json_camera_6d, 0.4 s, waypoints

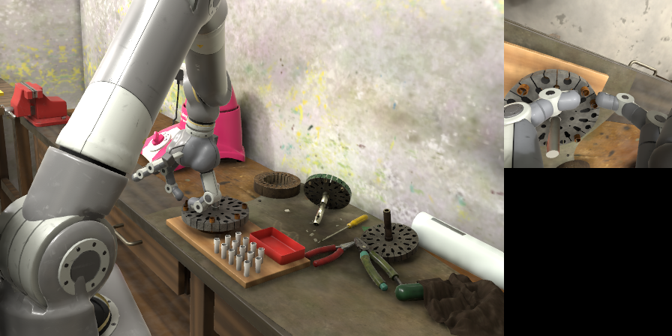R -148 75 1306, -22 86 46, -79 -43 44, 20, tips 0 -22 158, 30 125 157, 0 20 160, -30 125 157. Camera 611, 5 -93 -35
{"arm": {"position": [-0.148, 0.075, 1.306], "rotation": [-0.577, 0.263, -0.773, -0.788, -0.430, 0.442], "gripper": 0.020, "thumb": [0.000, -0.022, 0.158], "index": [0.030, 0.125, 0.157], "middle": [0.000, 0.020, 0.160], "ring": [-0.030, 0.125, 0.157]}}

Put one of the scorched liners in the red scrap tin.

{"arm": {"position": [-0.147, 0.084, 1.309], "rotation": [-0.578, 0.264, -0.772, -0.787, -0.430, 0.442], "gripper": 0.005, "thumb": [0.000, -0.016, 0.158], "index": [0.030, 0.125, 0.157], "middle": [0.000, 0.012, 0.160], "ring": [-0.030, 0.125, 0.157]}}
